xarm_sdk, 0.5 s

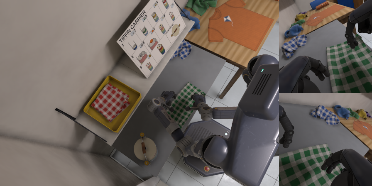R 290 -88 66, 19 6 -98, 50 -87 4, 43, tips 15 18 125, 24 76 126, 7 76 125, -10 40 66, -22 39 59. L 420 -24 66, -21 -10 -97, -9 99 -8, 43, tips 15 -18 124, 24 -76 125, 6 -76 125, -10 -40 66, -22 -39 59. Base. Camera 204 371 1484, 29 -21 -93, -82 -56 -13
right.set_servo_cartesian([289.9, -88.1, 66.3, 177.5, -11.1, 30.4])
right.set_gripper_position(381)
right.move_thumb(14.6, 18.1, 124.6)
right.move_index(23.5, 76.1, 125.5)
right.move_middle(6.6, 76.2, 125.2)
right.move_ring(-9.7, 40.2, 66.0)
right.move_little(-21.7, 38.7, 59.1)
left.set_servo_cartesian([419.8, -23.6, 65.8, -175.0, -12.6, -175.8])
left.set_gripper_position(383)
left.move_thumb(15.3, -18.0, 124.0)
left.move_index(24.0, -76.3, 125.5)
left.move_middle(6.1, -76.1, 125.3)
left.move_ring(-9.8, -40.0, 65.9)
left.move_little(-21.6, -39.0, 59.2)
base.move(0.0, 0.0, 0.0)

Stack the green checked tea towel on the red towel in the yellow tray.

right.set_servo_cartesian([281.9, -65.1, 52.8, 176.9, -10.8, 26.3])
right.set_gripper_position(383)
right.move_thumb(14.7, 17.9, 124.6)
right.move_index(23.5, 76.2, 125.5)
right.move_middle(6.6, 76.3, 125.2)
right.move_ring(-9.8, 40.2, 65.6)
right.move_little(-21.5, 38.7, 59.1)
left.set_servo_cartesian([411.2, -46.7, 57.6, -176.2, -12.7, -189.1])
left.set_gripper_position(385)
left.move_thumb(15.5, -17.8, 124.0)
left.move_index(24.0, -76.4, 125.5)
left.move_middle(6.1, -75.6, 125.2)
left.move_ring(-9.8, -40.5, 65.7)
left.move_little(-21.1, -39.7, 58.8)
base.move(0.0, 0.2, 0.0)
